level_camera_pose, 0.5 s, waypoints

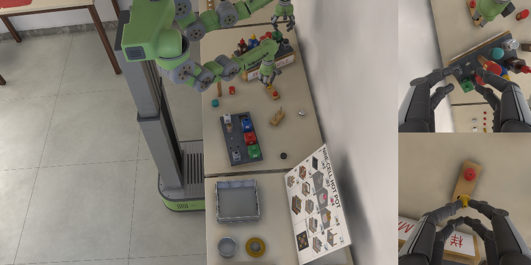R 200 1550 1392, 0 100 0, -71 0 -70, 9, tips 18 -11 147, 18 15 147, -18 4 146, -18 -7 146. L 291 1328 1566, 0 100 0, -100 0 8, 42, tips 18 29 147, 18 -29 147, -18 -29 147, -18 29 147. Base. Camera 1612, -9 82 57, 99 11 0
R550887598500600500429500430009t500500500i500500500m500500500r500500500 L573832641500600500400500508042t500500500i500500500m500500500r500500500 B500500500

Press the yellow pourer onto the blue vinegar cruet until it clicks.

R537878573500600500417500444000t500511495i500483493m500486493r500513494 Li500499500
